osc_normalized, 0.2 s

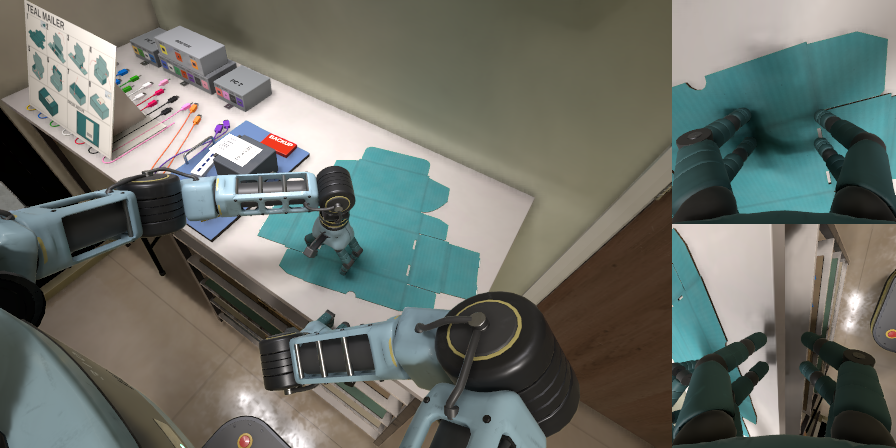R 381 -14 878, 53 3 -85, -85 -5 -53, 35, tips 19 -25 131, 19 26 131, -19 26 131, -19 -26 131. L 535 105 887, 1 0 -100, -5 100 0, 65, tips 18 39 131, 19 -42 131, -19 -40 131, -19 43 131. Base. Camera 177 -160 1591, 49 36 -80, 62 -78 3

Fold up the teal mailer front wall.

[-0.034, -0.011, -0.001, 0.000, 0.000, 0.000, 0.38, 0.000, 0.000, 0.000, 0.000, 0.000, 0.000, 0.000, 0.000, 0.000, 0.000, 0.000, 0.000, 0.001, 0.002, 0.027, 0.000, 0.000, 0.000, -0.31, 0.000, 0.000, 0.000, 0.000, 0.000, 0.000, 0.000, 0.000, 0.000, 0.000, 0.000, 0.000, 0.000, 0.000, 0.000]
